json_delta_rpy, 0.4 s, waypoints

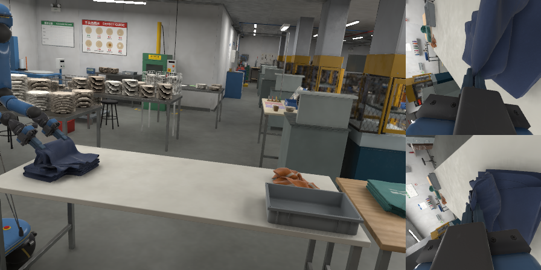R 548 -76 148, 80 1 -60, -60 -1 -80, 7. L 545 115 148, 80 1 -60, -60 -1 -80, 8. Base. Camera 1636 -1438 687, -18 95 -25, 98 21 8

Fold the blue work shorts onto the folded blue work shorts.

{"right": {"position": {"x": -24.5, "y": -0.6, "z": -27.1}, "rotation": {"roll": 0.0, "pitch": -0.5, "yaw": 0.0}}, "left": {"position": {"x": -24.3, "y": 0.0, "z": -27.4}, "rotation": {"roll": 0.0, "pitch": -0.6, "yaw": 0.0}, "grip": 0.05}, "base": {"forward": 0.0, "left": -0.1, "turn_left": 0.0}}
